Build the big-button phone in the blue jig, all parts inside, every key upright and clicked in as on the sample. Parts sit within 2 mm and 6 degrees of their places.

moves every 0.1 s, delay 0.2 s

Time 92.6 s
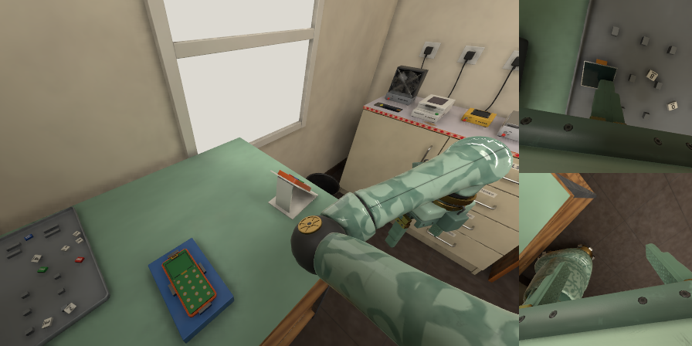C540 R587607320501600501597499523110e523579298 L380614265481596480427499568000e361548210

L500500504
L500500504
L500498502
L500496500
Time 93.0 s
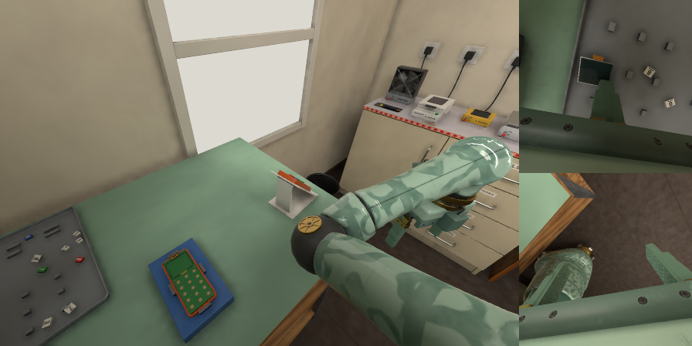C540 R587607320501600501597499523110e523579298 L380614267481596481427499568000e361548212

L501494499
L501493499
hold
L500499500
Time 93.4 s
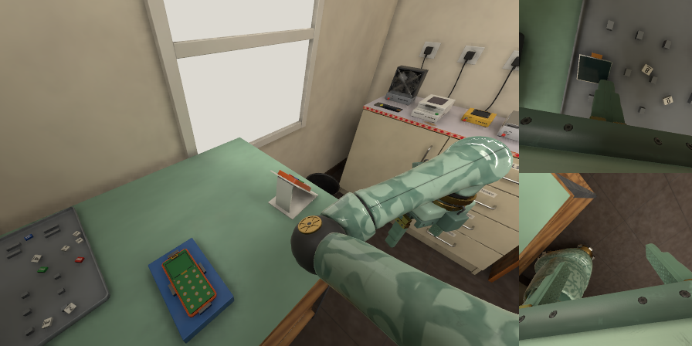C540 R587607320501600501597499523110e523579298 L380613267481596481427499568000e361548212

hold
hold
L501495499500500500540
L501491498500500500540
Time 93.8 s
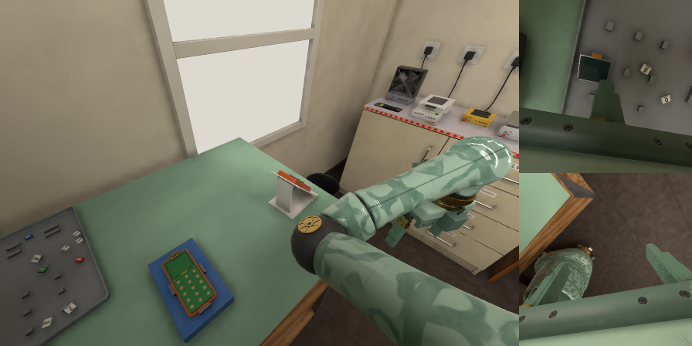C540 R587607320501600501597499523110e523579298 L380612267481596481427499568000e361548212

L502493495500500500540
L504499492500500500524
L503503494
L501505497
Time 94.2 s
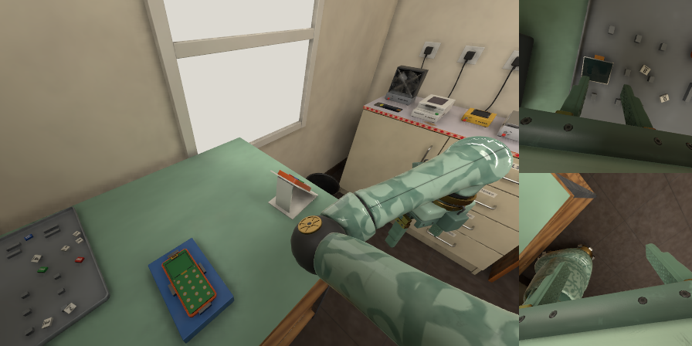C540 R587607320501600501597499523110e523579298 L381609266481596481427499568060e361547211

hold
hold
hold
L498500498500500500460
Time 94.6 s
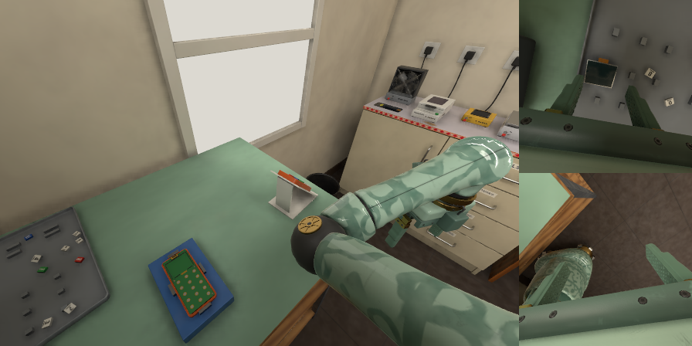C540 R587607320501600501597499523110e523579298 L381611265481596481427499568061e361547210

L497502496500500500460
L498504497500500500460
L499505499500500500472
L500505500
L500504500
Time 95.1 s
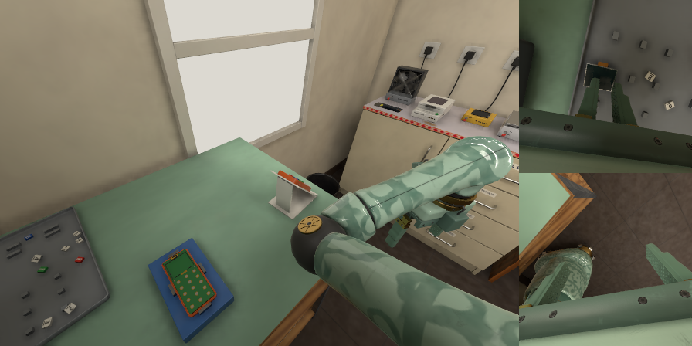C540 R587607320501600501597499523110e523579298 L381612264481596480427499568019e361547209

L500502499
L500501500
L500500501
L500500503
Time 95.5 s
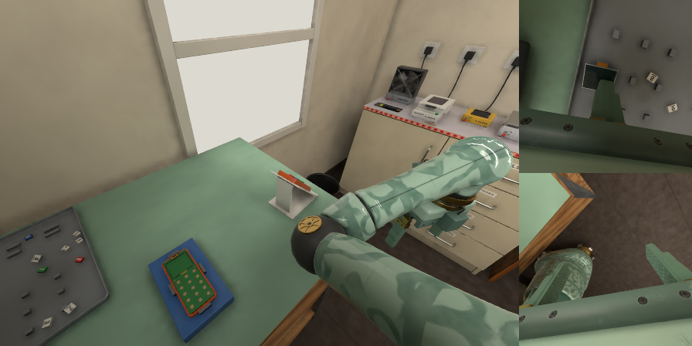C540 R587607320501600501597499523110e523579298 L380614264481596480427499568000e361547209

L500499504
L500499504
L500499503
L500499503
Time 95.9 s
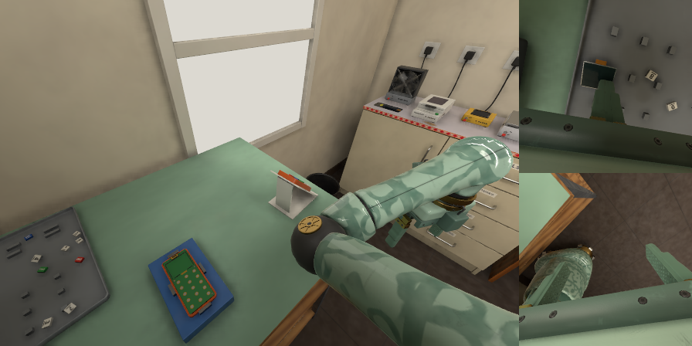C540 R587607320501600501597499523110e523579298 L380614265481596480427499568000e361548210

L500500504
L500500504
L500498502
L500496500
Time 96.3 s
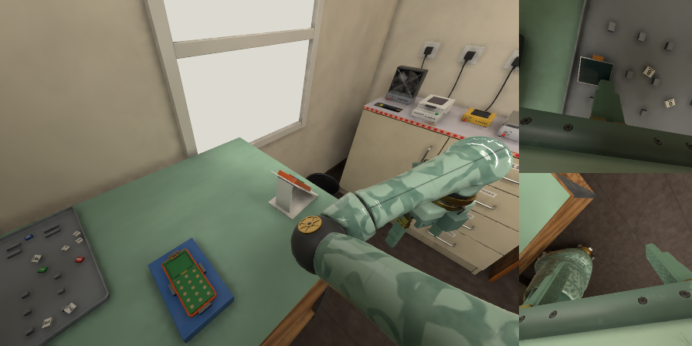C540 R587607320501600501597499523110e523579298 L380614267481596480427499568000e361548212

L500494499
L500494499
L500496500
L501498500
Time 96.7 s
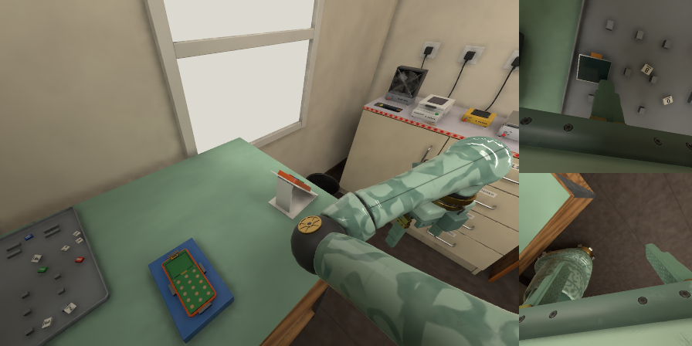C540 R587607320501600501597499523110e523579298 L380613267481596480427499568000e361548212

hold
hold
L500495499500500500540
L501492498500500500540
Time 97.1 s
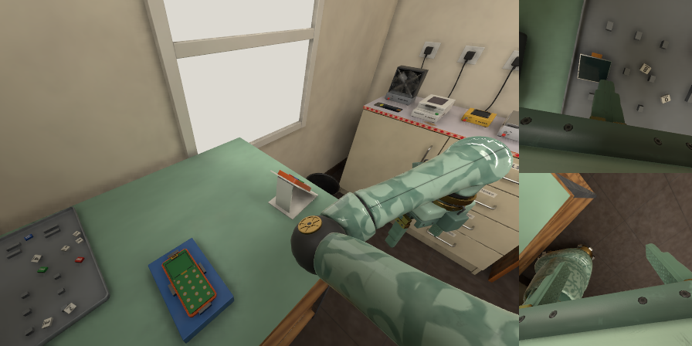C540 R587607320501600501597499523110e523579298 L380612267481596480427499568000e361548212

L503494494500500500540
L504499492500500500527
L503503494
L501504497
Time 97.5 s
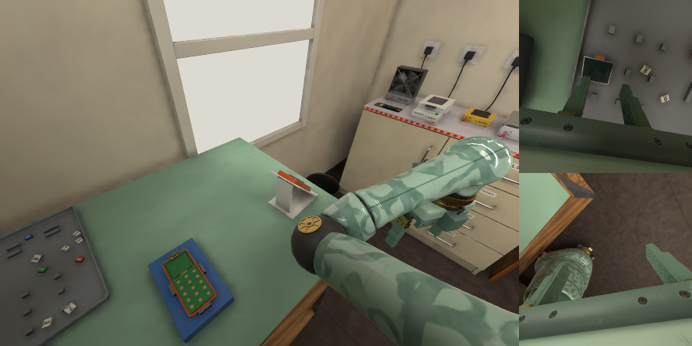C540 R587607320501600501597499523110e523579298 L381609266481596481427499568058e361547211

L500503499
hold
hold
hold
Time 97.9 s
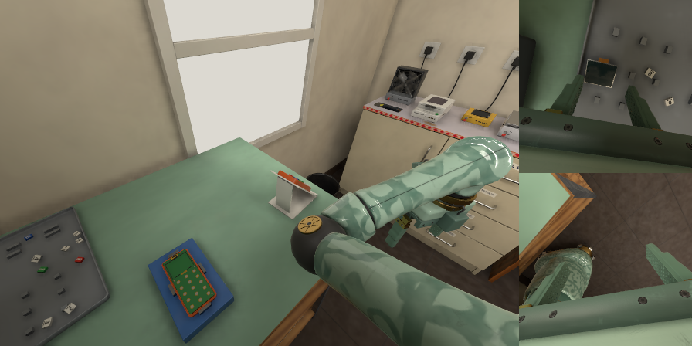C540 R587607320501600501597499523110e523579298 L381611265481596480427499568061e361547210

L502500495500500500460
L503501490500500500460
L502504492500500500460
L501506497500500500472
L500505500
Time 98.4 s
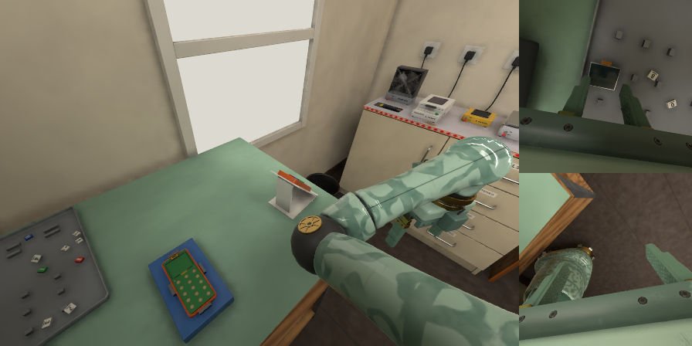C540 R587607320501600501597499523110e523579298 L382612262481596481427499568019e361547208

L500503500
L500502499
L500501500
L500500501
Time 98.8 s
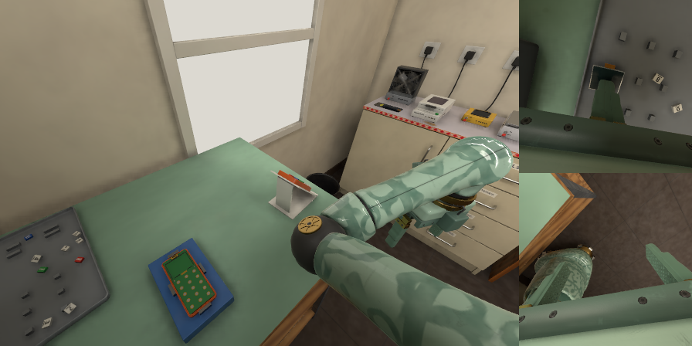C540 R587607320501600501597499523110e523579298 L382614262481596480427499568000e361547208

L500500503
L500499504
L500499504
L500500504
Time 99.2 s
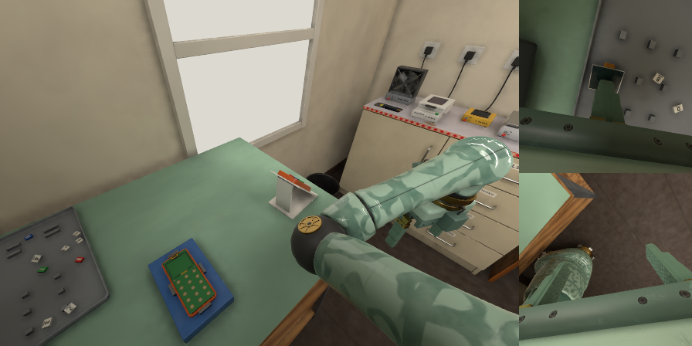C540 R587607320501600501597499523110e523579298 L382614263481596480427499568000e361547209

L500500503
L500499503
L500499503
L500498502
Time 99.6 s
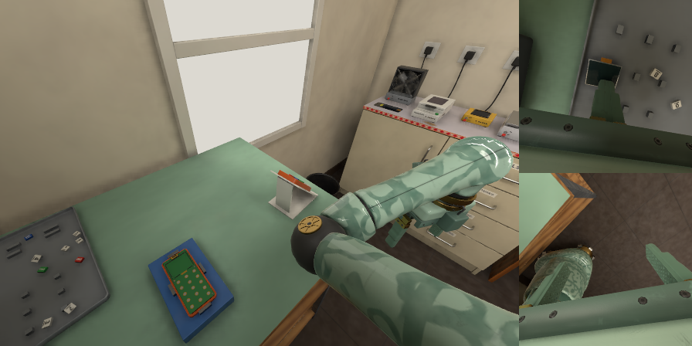C540 R587607320501600501597499523110e523579298 L382614264481596480427499568000e361548211

L500497501
L500495500
L500493499
hold
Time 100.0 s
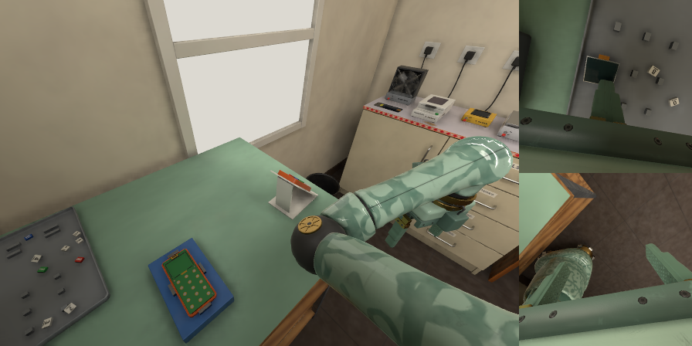C540 R587607320501600501597499523110e523579298 L382613265481596480427499568000e361548212

hold
hold
L501499500
L501498500500500500540
L500495498500500500540
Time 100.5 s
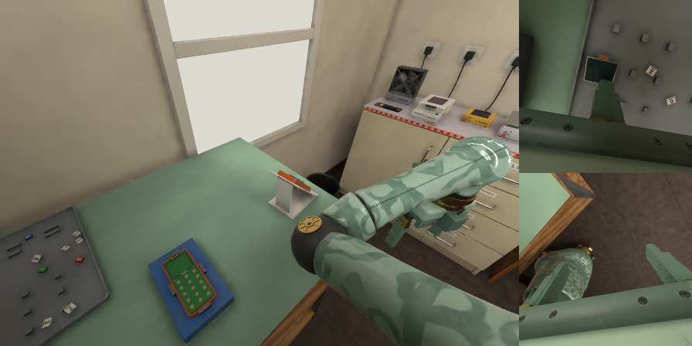C540 R587607320501600501597499523110e523579298 L382612265481596481427499568000e361548211

L499493497500500500540
L498497498500500500524
L499502499
L500503499
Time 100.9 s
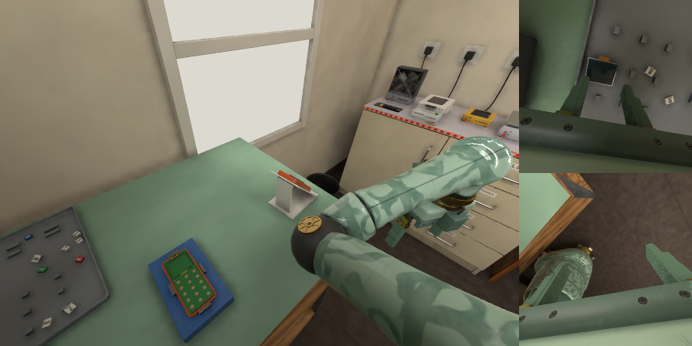C540 R587607320501600501597499523110e523579298 L382610265481596480427499568047e361547211

L500501499
hold
hold
L503500495500500500460
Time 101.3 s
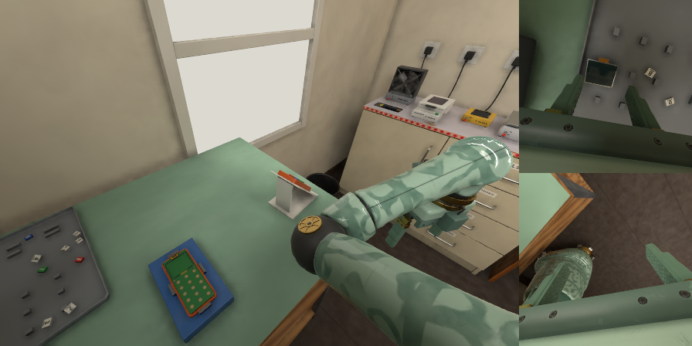C540 R587607320501600501597499523110e523579298 L382611265481596480427499568061e361547210

L505500491500500500460
L506500490501500500460
L506501491
L503504494
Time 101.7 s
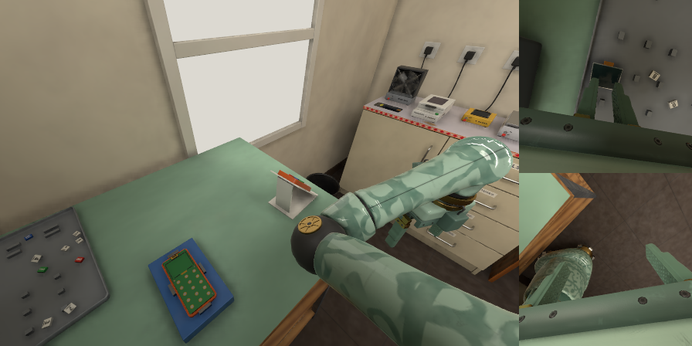C540 R587607320501600501597499523110e523579298 L383611262481596481427499568006e361547209

L501506498
L500505500
L500504500
hold
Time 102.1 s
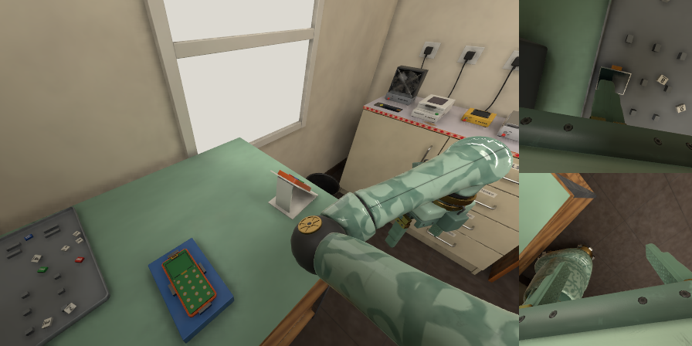C540 R587607320501600501597499523110e523579298 L384613260481596481427499568000e361547207

L500501500
L500500502
L500500504
L500499505
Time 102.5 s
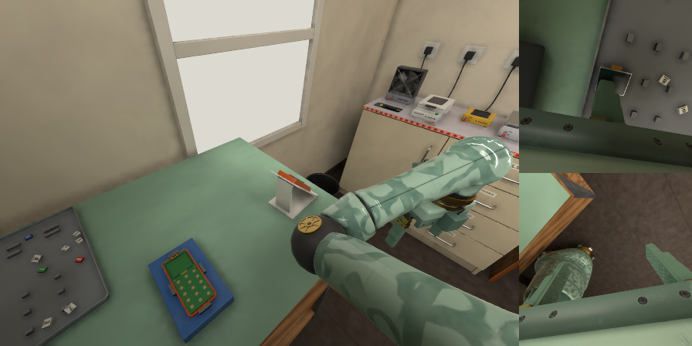C540 R587607320501600501597499523110e523579298 L384614261481596481427499568000e361547207

L500499505
L500499505
L500499504
L500498502
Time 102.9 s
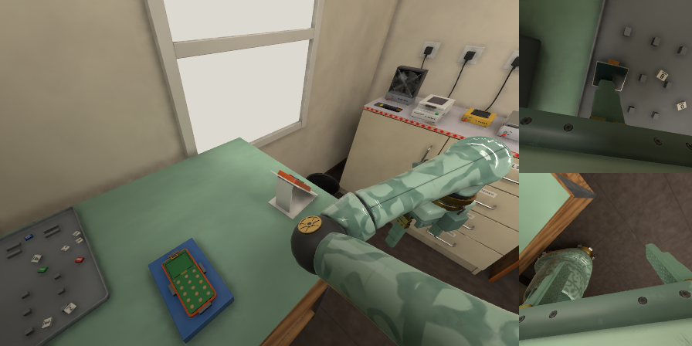C540 R587607320501600501597499523110e523579298 L384614263481596481427499568000e361548209

L500497500
L500495500
L500494500
L500495499
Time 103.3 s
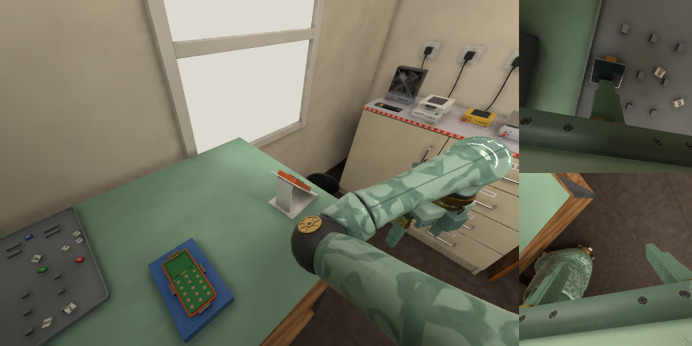C540 R587607320501600501597499523110e523579298 L384613264481596481427499568000e361548210

hold
hold
hold
L496502496
L492504492
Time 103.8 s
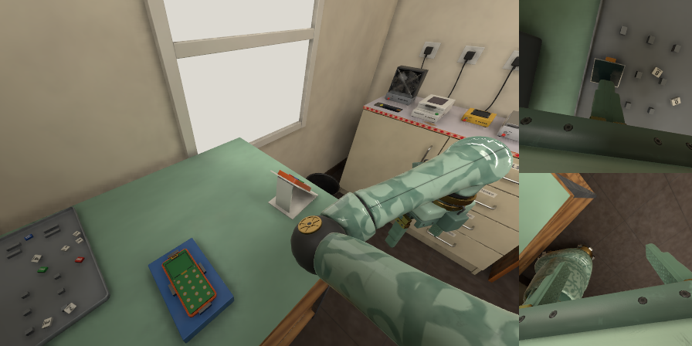C540 R587607320501600501597499523110e523579298 L384612264481596481427499568000e361547210

L493505493
L498504497
L500503500
L500503500
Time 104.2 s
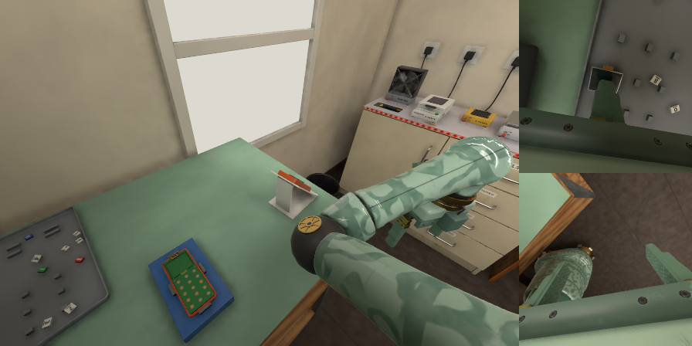C540 R587607320501600501597499523110e523579298 L381613262481596481427499568000e361547207

L500502499
L500501500
L500502501
L499502502
